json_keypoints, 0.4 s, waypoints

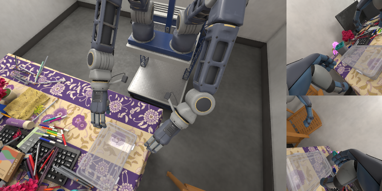R 834 -30 188, 32 11 -94, 89 30 33, 53, tips 13 6 104, 18 71 105, 3 72 105, -11 72 103. L 832 165 166, 24 -31 -92, -91 26 -32, 53, tips 12 -6 105, 17 -72 105, 3 -72 105, -11 -72 102. Camera 933 177 678, -44 -20 -88, -38 92 -2
{"right": {"points": [796.5, -42.6, 301.6, 801.9, -40.8, 176.3, 866.8, -18.7, 200.6], "thumb": [12.9, 6.4, 104.4], "index": [17.7, 71.5, 105.5], "middle": [3.3, 71.9, 105.3], "ring": [-10.6, 72.1, 102.6]}, "left": {"points": [803.9, 202.7, 276.2, 798.8, 174.6, 154.1, 865.4, 155.3, 177.6], "thumb": [12.3, -6.4, 104.5], "index": [17.4, -72.0, 104.9], "middle": [3.2, -72.3, 105.1], "ring": [-10.5, -72.4, 102.0]}}

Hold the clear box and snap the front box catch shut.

{"done": true}
